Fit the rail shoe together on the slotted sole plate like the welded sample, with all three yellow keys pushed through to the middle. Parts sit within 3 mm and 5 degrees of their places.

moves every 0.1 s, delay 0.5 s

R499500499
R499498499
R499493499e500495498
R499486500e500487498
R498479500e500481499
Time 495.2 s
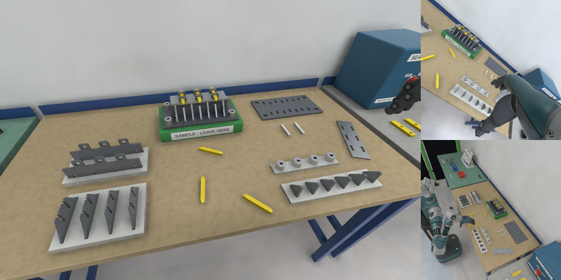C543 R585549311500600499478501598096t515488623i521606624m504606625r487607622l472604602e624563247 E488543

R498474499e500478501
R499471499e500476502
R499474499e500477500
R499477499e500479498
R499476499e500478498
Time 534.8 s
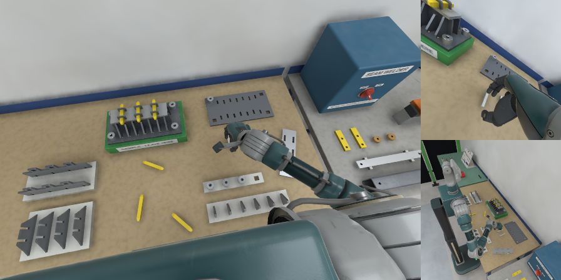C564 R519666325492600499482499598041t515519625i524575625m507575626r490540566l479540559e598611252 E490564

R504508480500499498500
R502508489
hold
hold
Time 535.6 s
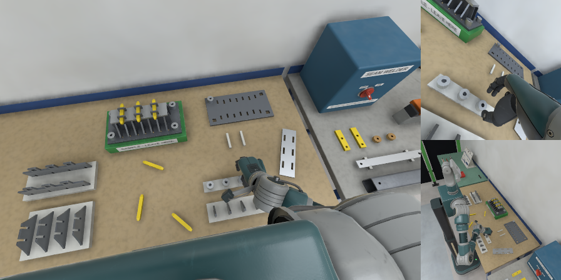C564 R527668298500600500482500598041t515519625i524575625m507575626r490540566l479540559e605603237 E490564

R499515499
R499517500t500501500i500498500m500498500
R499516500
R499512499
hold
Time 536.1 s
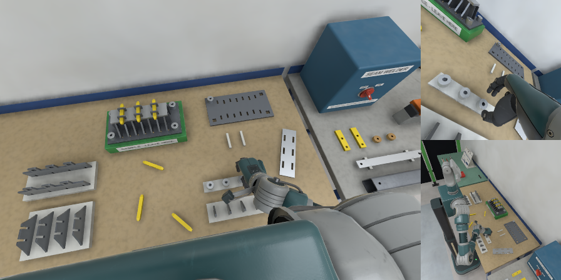C564 R528670298500600500483500598041t515519625i524575625m507575626r490540566l479540559e605604237 E490564

hold
R499500500
Rt500505500i500496500m500494500
hold
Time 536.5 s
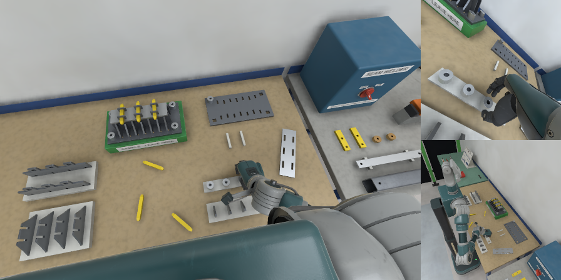C564 R527676298500600500483500598039t515520625i524573625m506573626r490540566l479540559e603606235 E490564

Rt500505500i500495500m500494500
Rt500505500i500496500m500494500
Rt500505500i500496500m500494500
Rt500505499i500496500m500497499
Rt500500499i500495500m500500499
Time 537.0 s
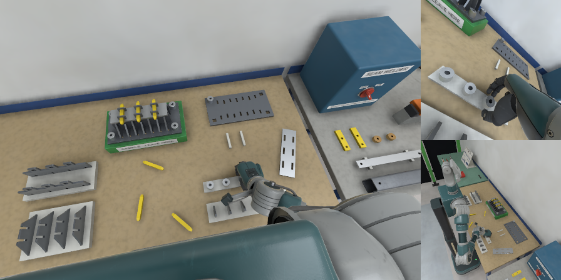C564 R527677298500600500483500598034t515522625i524571625m506570626r490540566l479540559e603606235 E490564

Ri500495500
Rt500501500i499500500m500498500
Rt501510498i499498499m500495498r500500499l500500499
Rt501516496i499495498m499492497r500500497l500500497
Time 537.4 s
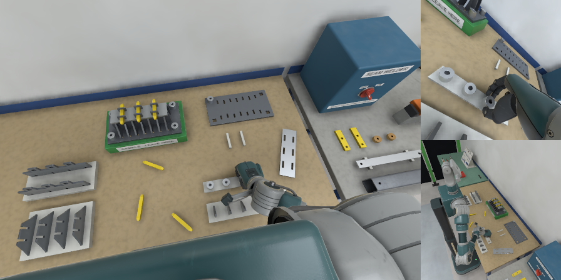C564 R527677298500600500483500598023t515527625i524566625m507564626r490540566l479540559e603606235 E490564

Ri499494498
Rr500500497
Ri499494498r500500497l501501498
Rl501501498
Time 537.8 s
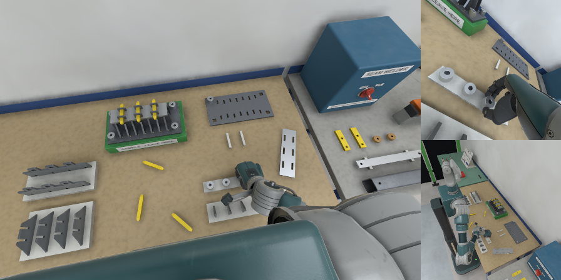C564 R527677298500600500483500598023t515526624i524564626m507565626r490540566l479540559e603606235 E490564

Rt501514496i499493498r500500497l501501498
Rm500492497r500500497l500500498
R499499500t501515496l500500498
R499494500r500501497l500500498
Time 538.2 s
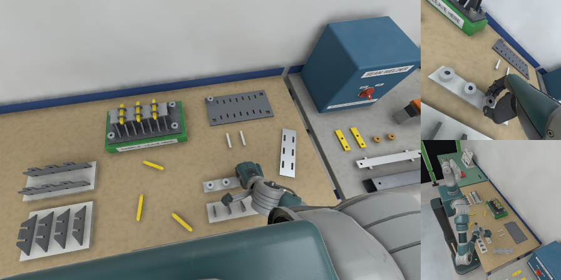C564 R527677298500600500483500598020t515529624i524563625m506564625r490540562l479540556e603606235 E490564

R500489501t501516496l500501498
R501484504i498492498
R502483510r500501499
R505485523t501518494i498491497m500491496
R509490536t501519494r500502499e507494526
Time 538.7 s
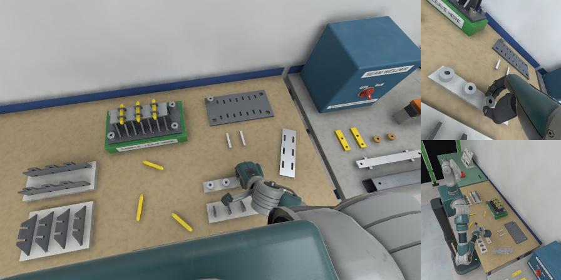C564 R527676298500600500483500598020t515529624i524563625m506564625r490540558l479541553e603606235 E490564

R513495546e506494531
R515498551e504495531
R515498553e502496530
R515497552e500496529
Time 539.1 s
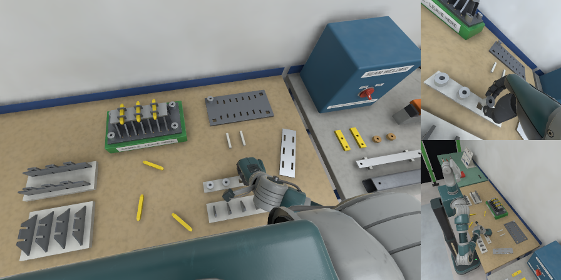C564 R529670303500600500482500598020t515529624i523563625m506564625r490541557l478542551e605604239 E490564

R515497552e499497529
R515498552e497498528
R515498552
R515497551
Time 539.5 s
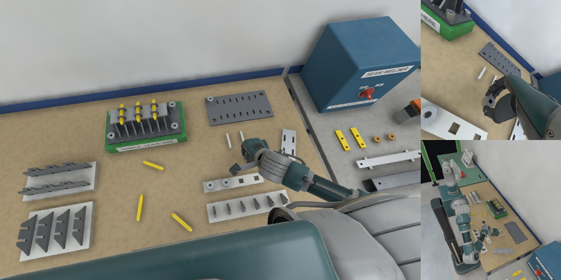C564 R534669322500600500482500598019t515529624i523563625m506564625r490543556l478542551e606603251 E490564

R515497551
R516498551501501501500
R515498551
R515498551
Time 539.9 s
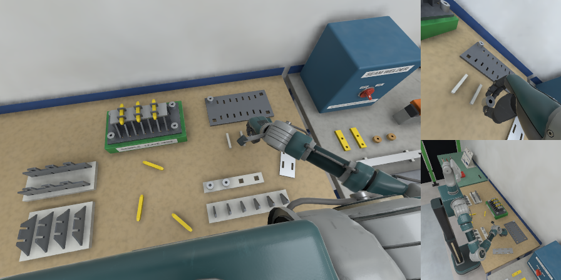C564 R541668344500600499482501598019t515529624i523563625m506564625r490543556l478542551e604602263 E490564

R515497551
R515498550
R515498549500500500500
R514499546
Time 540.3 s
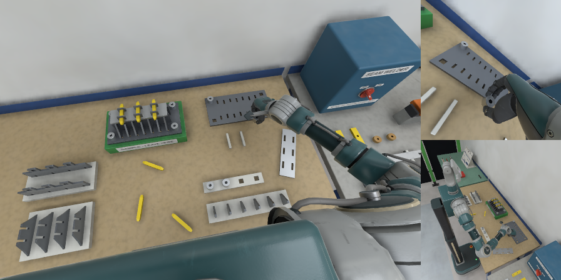C564 R547668365499600499483501598019t515529624i523563625m506564625r490543556l478542551e599603274 E490564

R512500540t500518494m500491497
R509502532
R506505520
R503507510
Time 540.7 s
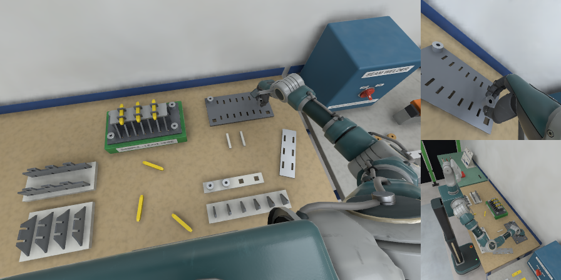C564 R553667386499600499482501598019t515529624i523563625m506564625r490543556l478542551e591602287 E490564

R501505503
hold
hold
hold
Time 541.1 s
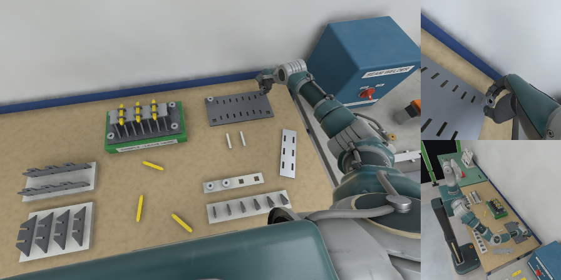C564 R557668400499600499482501598019t514529624i523563625m506564626r490543556l478542551e582601297 E490564

R499499498
hold
hold
R499498498
hold
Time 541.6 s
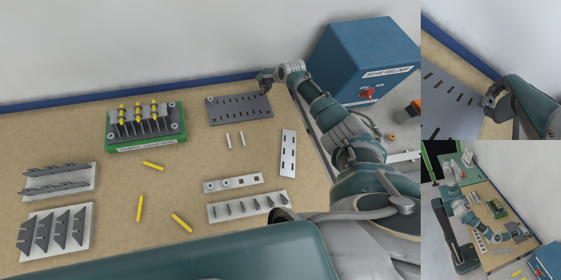C564 R558670402499600499482500598019t514529624i523563625m506564626r490543556l478542551e580601299 E490564

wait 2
R499500498
R498502498500500499500
R498503499500499499500
R497504499500499499500
R498504499t503518495m500490496
R498504498501500499500
R499504498
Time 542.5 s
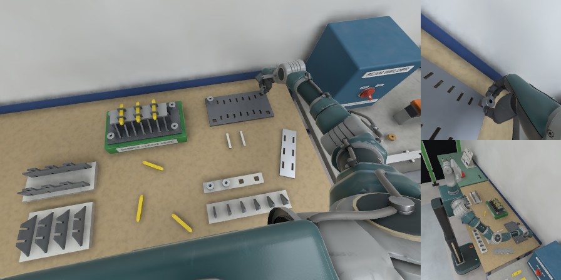C564 R558670401500600499482501598019t514529624i523563625m506564626r490543556l478542551e580601299 E490564

R499504498
R499504499
R499504499
R499505498
